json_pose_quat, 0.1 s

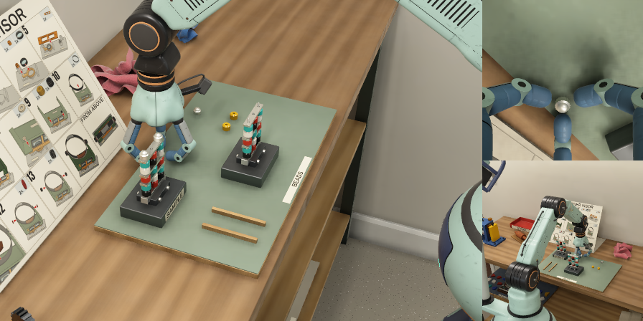R 570 38 14, -1 0 -100, -39 92 0, 25, tips 0 -20 132, 18 10 133, -18 10 133. Base. Camera 112 955 815, 25 -74 -62, -94 -35 4
{"arm": {"position": [0.570, 0.038, 0.014], "rotation": [0.006, 0.197, -0.980, 0.000], "gripper": 0.025, "thumb": [0.000, -0.020, 0.132], "index": [0.018, 0.010, 0.133], "middle": [-0.018, 0.010, 0.133]}, "base": [0.000, 0.000, 0.000]}

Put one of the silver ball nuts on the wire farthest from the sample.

{"arm": {"position": [0.570, 0.037, 0.010], "rotation": [0.005, 0.197, -0.980, 0.001]}}
